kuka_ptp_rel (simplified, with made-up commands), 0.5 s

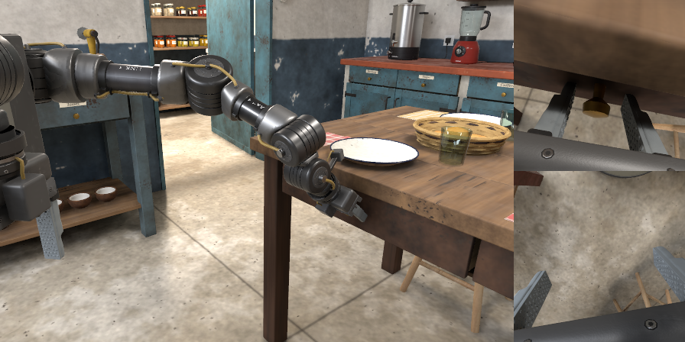R joints 139 29 -125 139 -54 22 -165, 367 -213 842, 0 0 -100, 0 100 0, 110. L joints 89 11 -123 50 -62 -29 -2, 771 344 671, 53 54 -65, 71 -71 0, 50. Torso joints 503. Camera 656 -509 1084, -12 93 -35, 99 13 0

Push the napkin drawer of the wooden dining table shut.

R: PTP_REL {A1 -0.16, A2 -0.11, A3 -0.06, A4 -0.24, A5 -0.02, A6 0.01, A7 -0.16}
L: PTP_REL {A1 -0.79, A2 -0.33, A3 -0.16, A4 -3.51, A5 1.88, A6 1.35, A7 -2.86}
